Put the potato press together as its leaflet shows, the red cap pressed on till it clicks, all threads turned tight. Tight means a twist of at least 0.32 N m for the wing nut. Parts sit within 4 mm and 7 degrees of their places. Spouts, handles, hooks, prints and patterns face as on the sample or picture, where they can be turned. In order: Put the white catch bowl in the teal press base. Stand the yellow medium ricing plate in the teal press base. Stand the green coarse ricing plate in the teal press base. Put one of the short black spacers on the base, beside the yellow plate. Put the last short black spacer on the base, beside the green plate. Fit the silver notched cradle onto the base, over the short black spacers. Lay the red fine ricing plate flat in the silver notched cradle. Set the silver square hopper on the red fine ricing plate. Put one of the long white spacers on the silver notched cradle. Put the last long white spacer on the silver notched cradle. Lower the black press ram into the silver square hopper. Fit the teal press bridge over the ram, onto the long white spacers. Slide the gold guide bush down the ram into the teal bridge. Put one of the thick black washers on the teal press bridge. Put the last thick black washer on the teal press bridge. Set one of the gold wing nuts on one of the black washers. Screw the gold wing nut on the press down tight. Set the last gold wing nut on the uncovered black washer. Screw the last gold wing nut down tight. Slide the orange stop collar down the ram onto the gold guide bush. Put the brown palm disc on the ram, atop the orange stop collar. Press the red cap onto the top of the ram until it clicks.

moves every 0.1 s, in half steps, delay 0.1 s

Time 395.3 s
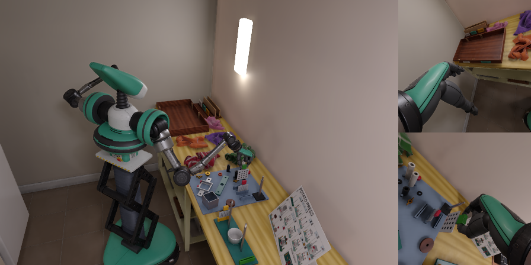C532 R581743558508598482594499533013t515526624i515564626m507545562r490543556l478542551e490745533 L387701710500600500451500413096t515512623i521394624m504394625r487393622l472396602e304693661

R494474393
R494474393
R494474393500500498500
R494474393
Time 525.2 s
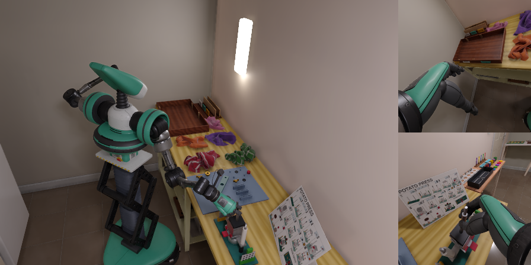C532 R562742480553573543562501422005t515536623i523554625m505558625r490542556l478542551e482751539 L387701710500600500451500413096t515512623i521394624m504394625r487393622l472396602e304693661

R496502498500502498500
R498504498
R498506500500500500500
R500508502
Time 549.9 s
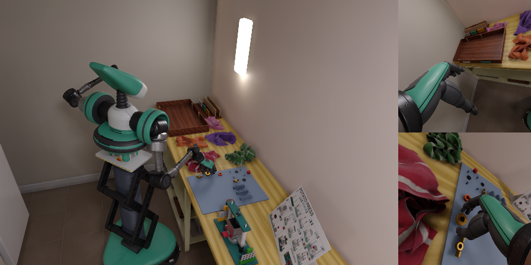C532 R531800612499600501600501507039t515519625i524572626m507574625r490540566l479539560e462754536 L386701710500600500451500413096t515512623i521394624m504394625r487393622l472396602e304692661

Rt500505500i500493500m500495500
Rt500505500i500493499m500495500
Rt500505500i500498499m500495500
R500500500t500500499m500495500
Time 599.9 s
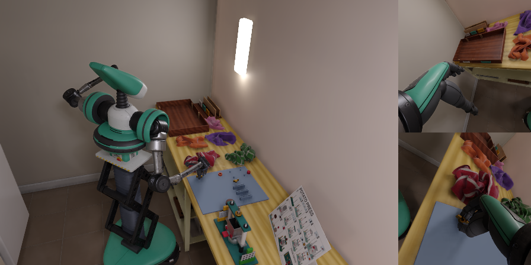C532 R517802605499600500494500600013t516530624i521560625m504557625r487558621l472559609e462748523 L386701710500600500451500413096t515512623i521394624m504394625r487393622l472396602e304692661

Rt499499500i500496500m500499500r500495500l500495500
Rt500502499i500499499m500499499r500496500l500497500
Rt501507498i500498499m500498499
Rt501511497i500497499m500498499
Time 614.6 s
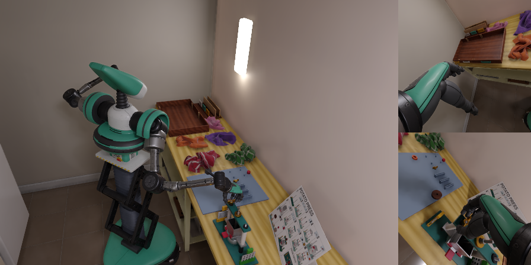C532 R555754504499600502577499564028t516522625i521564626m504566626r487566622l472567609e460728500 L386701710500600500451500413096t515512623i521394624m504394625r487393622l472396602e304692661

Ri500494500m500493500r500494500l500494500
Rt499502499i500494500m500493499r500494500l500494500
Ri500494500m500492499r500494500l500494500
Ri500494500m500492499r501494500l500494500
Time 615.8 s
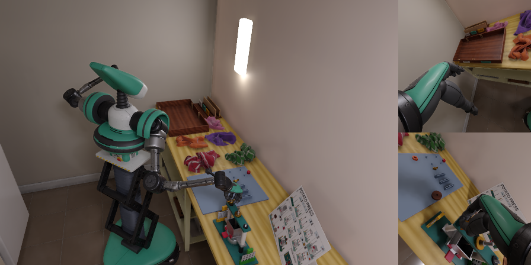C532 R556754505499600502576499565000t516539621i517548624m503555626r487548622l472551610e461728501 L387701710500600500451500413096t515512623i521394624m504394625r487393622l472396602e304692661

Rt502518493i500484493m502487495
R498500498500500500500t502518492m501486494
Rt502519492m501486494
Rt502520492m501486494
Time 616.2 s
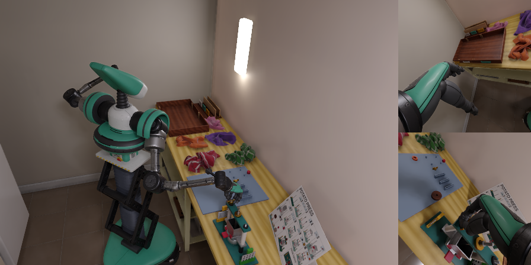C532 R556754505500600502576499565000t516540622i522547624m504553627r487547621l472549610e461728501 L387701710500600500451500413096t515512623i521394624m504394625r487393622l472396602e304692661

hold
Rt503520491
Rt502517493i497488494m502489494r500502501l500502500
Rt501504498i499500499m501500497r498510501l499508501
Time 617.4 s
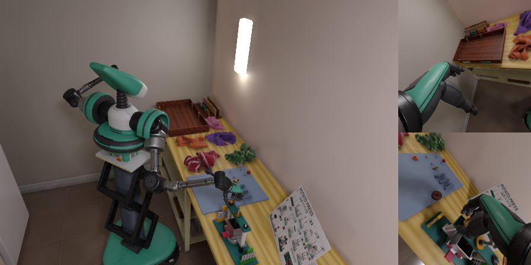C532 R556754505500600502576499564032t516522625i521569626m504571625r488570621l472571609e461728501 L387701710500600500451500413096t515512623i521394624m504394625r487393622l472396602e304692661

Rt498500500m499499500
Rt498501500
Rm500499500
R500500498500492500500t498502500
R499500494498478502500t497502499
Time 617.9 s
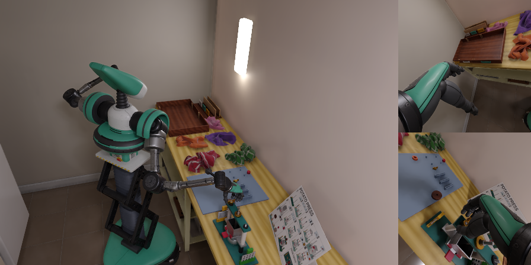C532 R556754505500600502576499565031t516523625i521569626m504568625r487569621l472571609e461728500 L386701710500600500451500413096t515512623i521394624m504394625r487393622l472396602e304692661

R497500490498468502500t497502499
R499500492500464500500t497502499
R499500492500462500500
R499498492500462500500t496501500
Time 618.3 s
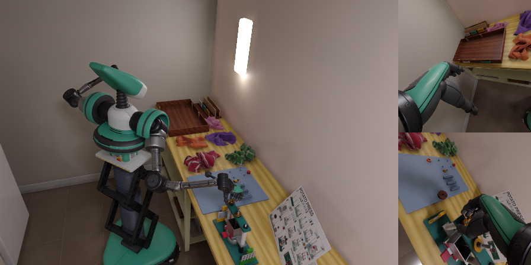C532 R555754504499600501559500581029t517525624i521569626m504569626r487569621l472571609e466725499 L386701710500600500451500413096t515512623i521394624m504394625r487393622l472396602e304692661

R501498492500462500500t495500500
R501498492500462500500m500499499
R501498492498462500500m500498499
R499500492498462500500t494499500
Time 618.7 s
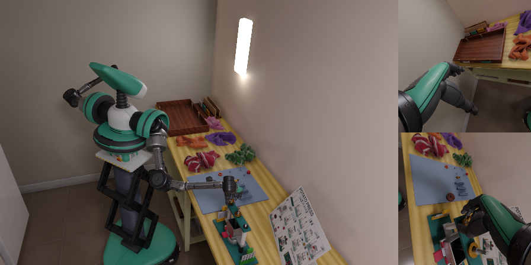C532 R554754503499600501538499592028t517526624i521569626m504570626r487569621l472571609e470722498 L386701710500600500451500413096t515512623i521394624m504394625r487393622l472396602e304692661

R499500492500462500500
R499500492500464500500t495500499m499497499
R499500494500472502500
R498498498500486502500
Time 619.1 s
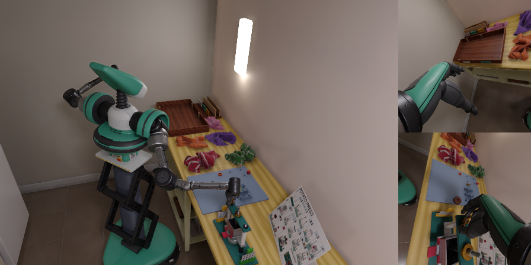C532 R554754501500600500509500600029t512524624i521569626m504569625r487569621l472571609e478718497 L387701709500600500451500413096t515512623i521394624m504394625r487393622l472396602e304692661

R498498500500496500500t500502500
Rt501502500r501499500
hold
Rt503500500i500494500m500495500r501495500l500495500
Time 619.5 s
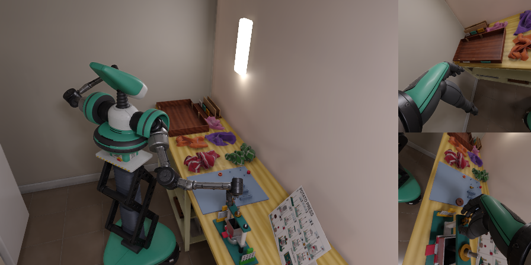C532 R554753500499600501506500600029t512524624i521569626m504568625r487570622l472571609e478717497 L387701710500600500451500413096t515512623i521394624m504394625r487393622l472396602e304692661

hold
Ri500494500r501495500l500495500
Ri500494500m500494500r501494500l500494500
Ri500494500m500494500r501494499l500494500
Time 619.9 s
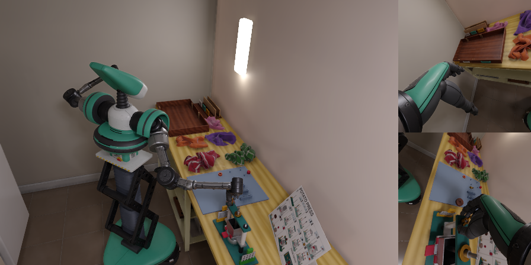C532 R554753501499600500505500600026t515523624i521562626m504566626r487567622l472566609e478717497 L387701710500600500451500413096t515512623i521394624m504394625r487393622l472396602e304692661

Ri500494500m500493499r501493499l500494500
Ri500493499m500491498r500493499l501494500
Ri500493499r500493499l501494500
Rm500491498r501493499l500494500
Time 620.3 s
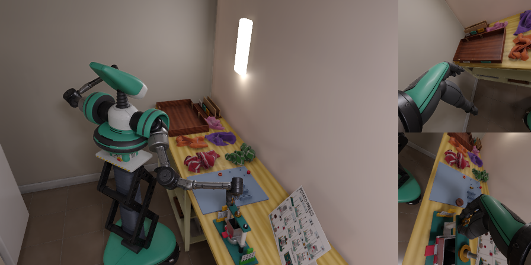C532 R554753501499600501505499600020t515523624i521553625m504563627r487560622l473556609e478717497 L386701710500600500451500413096t515512623i521394624m504394625r487393622l472396602e304692661

Rt500502500i500499500m500496498r501493500
Rt501513498i499497499m501493497r501492500
Rt502523494i499492496m501490496r500494500
Rt503529490i499488494m501487494r500498500
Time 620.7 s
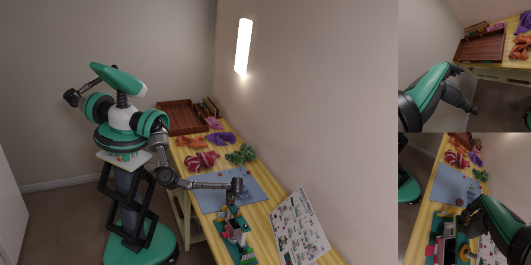C532 R554753501499600501505500600013t515527624i520547624m504564627r487553622l472553609e478717497 L387701710500600500451500413096t515512623i521394624m504394625r487393622l472396602e304692661

Rm500485493
Rt501520492i499492497m500485495r501496499l500498500
Ri499489496m500486495
Rt502517493i499487495m501486495r500496499l501497500
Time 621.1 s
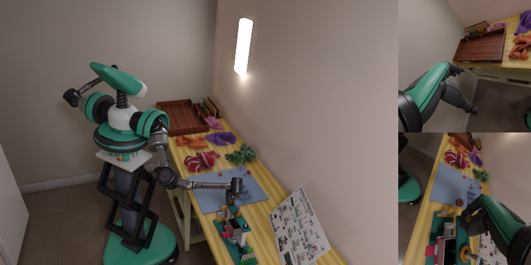C532 R553753501499600501505499600000t516540621i522548624m504560627r487550622l472551610e478717497 L386701710500600500451500413096t515512623i521394624m504394625r487393622l472396602e304692661

Rt502518493i498486494m501486495
hold
R500502498500500500500i498484493m500485494
Rt504516493m500484494
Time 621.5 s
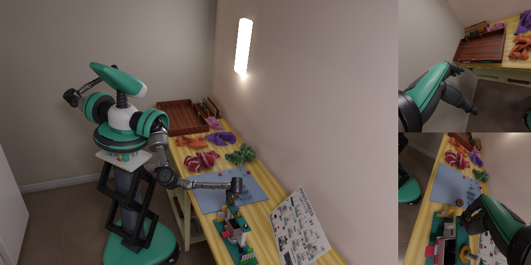C532 R553753501499600501505499600000t514543621i519549625m505560627r487549622l473549610e478717497 L386701710500600500451500413096t515512623i521394624m504394625r487393622l472396602e304692661

Rt504517493i500483492
Rt504518492
Rm501485493
Rt504514495i499489495m501488495r500502501l499503500
Rt502500500i501503500m500500498r499510501l499507500
Rt501486502i502516501m499509499r500518501l499519500
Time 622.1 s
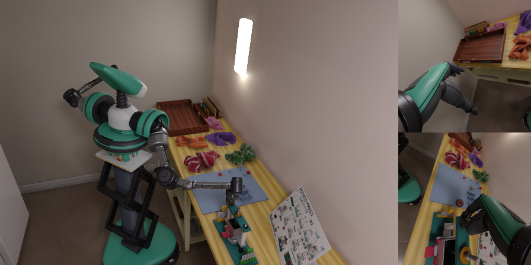C532 R553753502499600501505499600000t514542621i518549625m505559628r487549622l472551609e478717497 L386701710500600500451500413096t515512623i521394624m504394625r487393622l472396602e304692661

Rt501482502i502518501m500507497r500515500l500516500
Rt500485502i501516500m500508498r501509499l500509500
Rt499491502m500506499r501507499l501506500
Ri500502500m499505499r501507500
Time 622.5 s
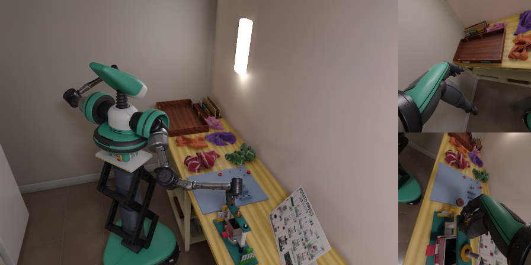C532 R553754501499600501505499600025t515527623i521567626m504567625r487565622l472567610e478717497 L387701709500600500451500413096t515512623i521394624m504394625r487393622l472396602e304692661

Rt500500501r501506500
R500498500i500499500
hold
Rm500499501
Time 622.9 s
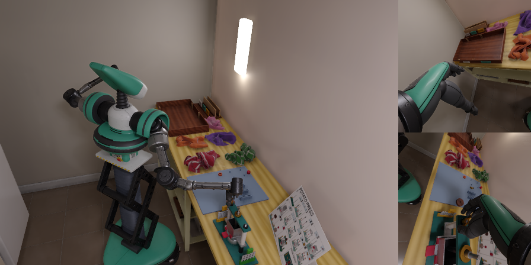C532 R554754501499600501505499600031t515524625i521569626m504571624r488572621l473571610e478717497 L387701710500600500451500413096t515512623i521394624m504394625r487393622l472396602e304692661

Rm500498501r500499500
Rr500498500
R502500500500512500500m500498501
R502500500500526500500m500497500r500497500
R504500500500534500500
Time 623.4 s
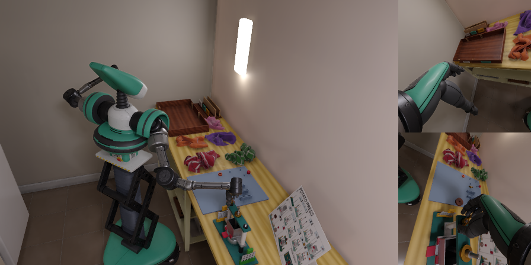C532 R554753501499600501511499599030t515524625i521568626m504570626r488571621l473571610e477718497 L386701710500600500451500413096t515512623i521394624m504394625r487393622l472396602e304692661

R504500502500536500500t500501499r500497500
R504500502500536500500m500497499
R506500503500536500500t500502499m500496499
R506500503500536500500
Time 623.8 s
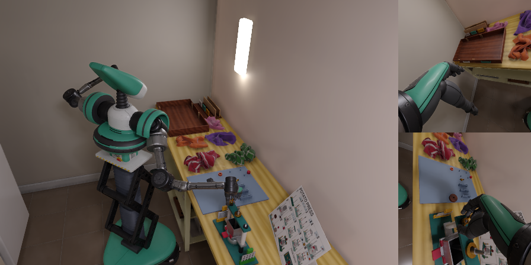C532 R554753502498600501539500592030t516524624i521568626m504570626r488568621l473571610e471722498 L386701710500600500451500413096t515512623i521394624m504394625r487393622l472396602e304692661

R504500502500536498500t499502500r499499500
R504500502500536498500
R504500502500536500500t498503500r500500501
R504500500500536500500m500497499r500501500
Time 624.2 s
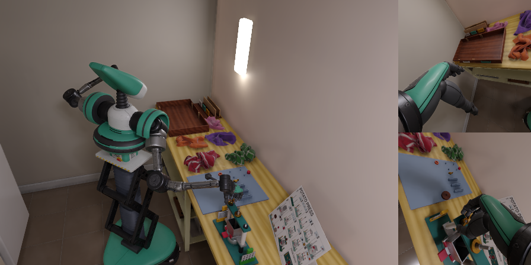C532 R555753503499600501558500581030t516524625i521568626m504569626r487568621l473571610e466725499 L386701710500600500451500413096t515512623i521394624m504394625r487393622l472396602e304692661

R504500500500536500500
R504500500500526500500t498504499
Rm499497499
Rt498504499
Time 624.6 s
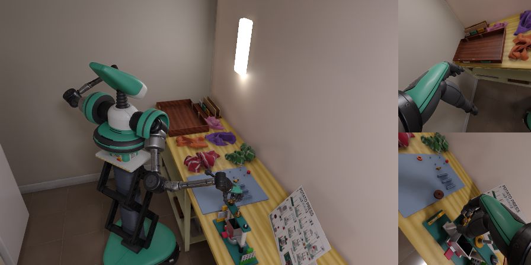C532 R555753504498600502574500567029t516524625i521568626m505569626r487568621l473571610e462728500 L386701710500600500451500413096t515512623i521394624m504394625r487393622l472396602e304692661

Rt498505499
Rt498504499i500498500m500496499r500499500l500499500
Rt499502500i500494500m500494500r500495500l500495500
Rt499501500
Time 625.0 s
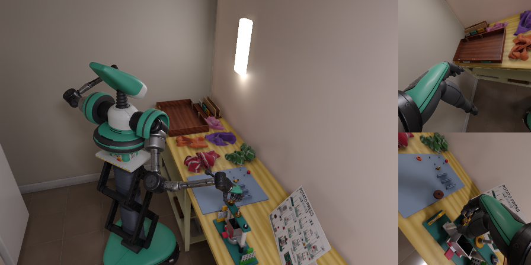C532 R555753504498600502574500567028t516524625i521566626m504568626r487567622l472569610e462728500 L386701710500600500451500413096t515512623i521394624m504394625r487393622l472396602e304692661

Ri500494500m500494500r500495500l500494500
Ri500494500m500492499r500495500l500494500
Ri500494500m500492499r500495500l500494500
Ri500494499m500491498r501495500l500494499
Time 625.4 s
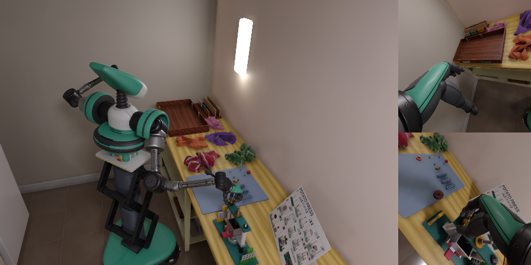C532 R555753504499600502574500567024t516523625i521559626m504564627r487561622l472562610e462728500 L386701710500600500451500413096t515512623i521394624m504394625r487393622l472396602e304692661

Ri500494499m500491498r501495500l500494499
Ri500495500m500491498r500495500l500494500
Ri500496500m500491498r500495500
Rm500491498r500495500l500497500
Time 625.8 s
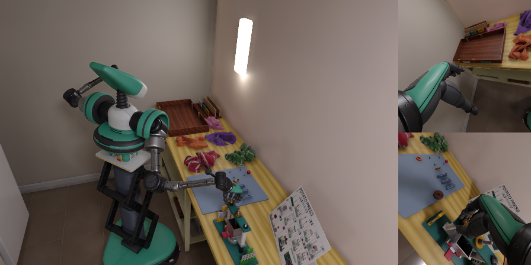C532 R555753504499600502574500567019t516522625i521552626m504560627r487554622l472554609e462728500 L386701710500600500451500413096t515512623i521394624m504394625r487393622l472396602e304692661

Rm500490498
Rt500513498i500497499m500494497r500495500l500496500
Rt501524494i499492497m500491495
Rt502533489i498487494m500488493
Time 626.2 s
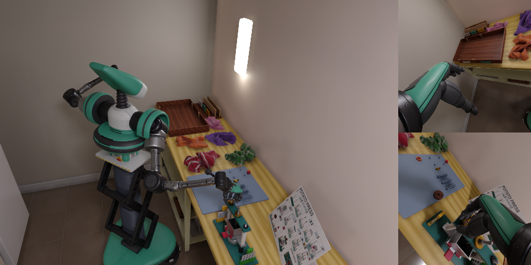C532 R555753504499600502574500567008t518530624i521547624m504560628r487549622l472550609e462728500 L386701710500600500451500413096t515512623i521394624m504394625r487393622l472396602e304692661

Rt500526490
Rt500520491i500487494m501487494r500499500l501499500
Rt501519492
Ri501485494m500487495
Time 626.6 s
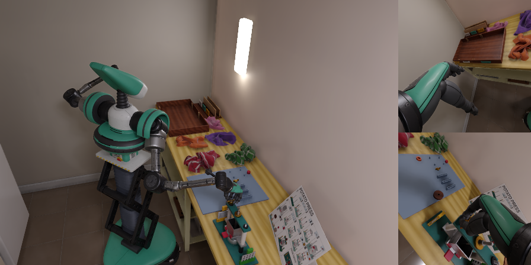C532 R556754504499600502574500567000t517540621i519549625m505557626r487547622l472549609e462728500 L387701710500600500451500413096t515512623i521394624m504394625r487393622l472396602e304692661

R499500492498502500500i499484493
R499500494498514500500t501519492m500486494
R501502494498528498500t501520492i496484492m501485494e478506501
R501502494498538498500
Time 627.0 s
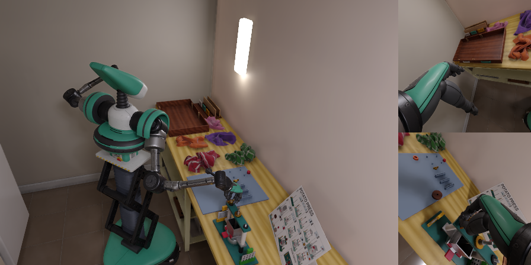C532 R556753505499600501578500563000t516541622i522548625m503556627r487547622l473549609e461728501 L387701710500600500451500413096t515512623i521394624m504394625r487393622l472396602e304692661

R501504492500542500500t502520491
R499504492500542500500t502520491m502485494
R499504492500542500500
R499506492500542500500
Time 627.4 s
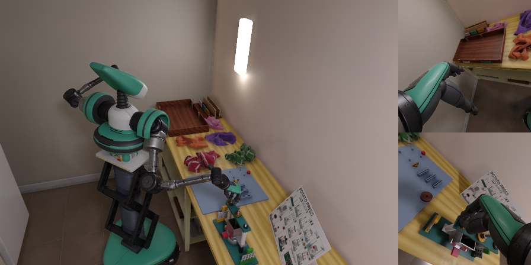C532 R557753505500600502593499538000t516542622i522549625m502555628r487547622l473549609e457731502 L387701710500600500451500413096t515512623i521394624m504394625r487393622l472396602e304693661

R499506492498542500500
R497506492498542502500m502486493
R497506494500542502500
R497506494500542500500
